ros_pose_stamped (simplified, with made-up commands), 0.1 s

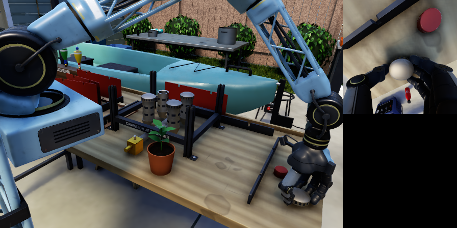R 577 -497 30, 0 0 -100, 94 -35 0, 58, tips 0 -38 175, 30 32 177, 0 44 178, -30 31 177. Base. Camera -96 -614 544, 65 63 -42, 71 -71 3
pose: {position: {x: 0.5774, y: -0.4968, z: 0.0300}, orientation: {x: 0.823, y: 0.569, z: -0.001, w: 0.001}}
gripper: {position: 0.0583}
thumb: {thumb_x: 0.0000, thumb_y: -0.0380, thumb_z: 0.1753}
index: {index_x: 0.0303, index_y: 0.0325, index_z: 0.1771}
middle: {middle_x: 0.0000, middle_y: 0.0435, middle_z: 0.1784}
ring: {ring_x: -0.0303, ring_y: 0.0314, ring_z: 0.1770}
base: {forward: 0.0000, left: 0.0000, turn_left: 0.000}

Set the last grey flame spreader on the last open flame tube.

pose: {position: {x: 0.5782, y: -0.4905, z: 0.0457}, orientation: {x: 0.823, y: 0.569, z: -0.002, w: 0.001}}
gripper: {position: 0.0433}
thumb: {thumb_x: 0.0000, thumb_y: -0.0261, thumb_z: 0.1729}
index: {index_x: 0.0303, index_y: 0.0301, index_z: 0.1768}
middle: {middle_x: 0.0000, middle_y: 0.0277, middle_z: 0.1761}
ring: {ring_x: -0.0303, ring_y: 0.0303, ring_z: 0.1768}
